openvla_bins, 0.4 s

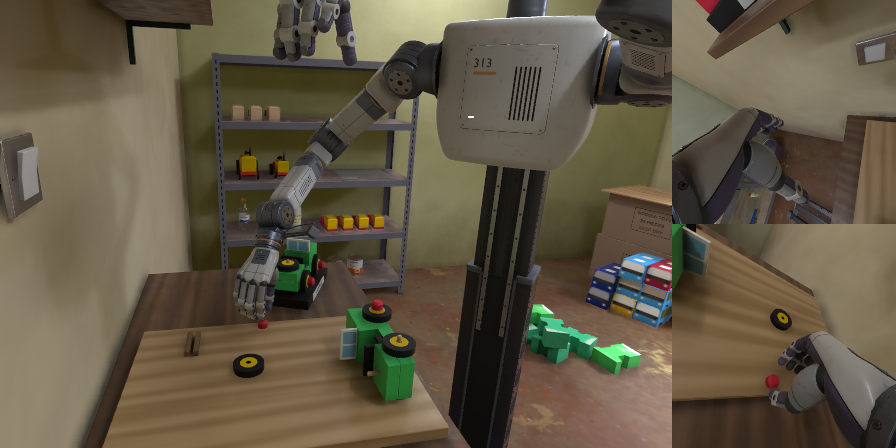R -163 194 1003, -4 97 25, -24 23 -94, 38, tips 15 20 124, 21 73 125, 4 73 125, -13 74 122, -28 76 109. L -16 -184 472, -3 95 30, 55 -23 80, 96, tips 15 12 123, 21 -106 124, 4 -106 125, -13 -107 122, -28 -104 102. Base. Camera 1351, 3 -95 -30

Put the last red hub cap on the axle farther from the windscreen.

128 133 129 128 128 128 100 128 128 128 128 128 128 128 128 128 128 128 128 128 128 128 128 128 128 128 128 128 255 128 128 128 128 128 128 128 128 128 128 128 128 128 128 128 128 128 128
